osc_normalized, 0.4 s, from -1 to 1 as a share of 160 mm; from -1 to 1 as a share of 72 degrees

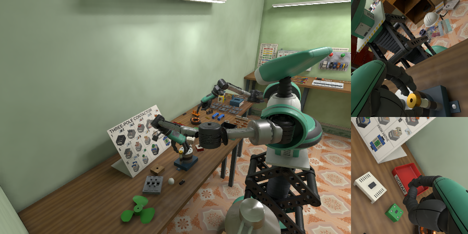R 492 -168 999, 0 -1 -100, 94 34 0, 0, tips 33 78 94, 29 110 121, 5 40 64, -10 37 58, -22 37 55. L 506 232 918, -4 -19 -98, 99 15 -7, 26, tips 15 -26 124, 23 -67 125, 6 -67 125, -10 -40 66, -21 -39 59. Base. Camera 112 1028 1578, 42 -79 -44, -89 -45 -4

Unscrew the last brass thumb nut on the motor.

[0.000, 0.000, 0.000, 0.000, 0.000, 0.000, 1.00, 0.000, 0.000, 0.000, 0.000, 0.000, 0.000, 0.000, 0.000, 0.000, 0.000, 0.000, 0.000, 0.000, 0.000, 0.000, 0.002, -0.005, 0.002, 0.000, 0.000, 0.000, 0.67, 0.001, -0.035, 0.001, 0.000, 0.028, 0.002, 0.000, 0.031, 0.003, 0.000, 0.000, 0.000, 0.000, 0.000, 0.000, 0.000, 0.000, 0.000]
